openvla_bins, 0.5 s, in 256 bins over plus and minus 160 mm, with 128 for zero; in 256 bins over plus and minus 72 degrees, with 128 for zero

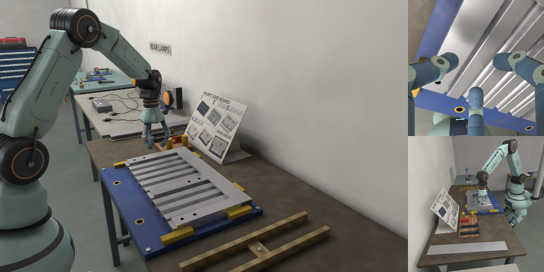R -194 31 1199, 5 96 26, 51 20 -84, 42, tips 0 -29 147, 25 15 147, -25 15 146. Base. Camera 1347, -1 -93 -37

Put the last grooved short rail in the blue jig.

128 128 128 128 128 128 76 128 128 128 128 128 128 128 128 128 145 194 128
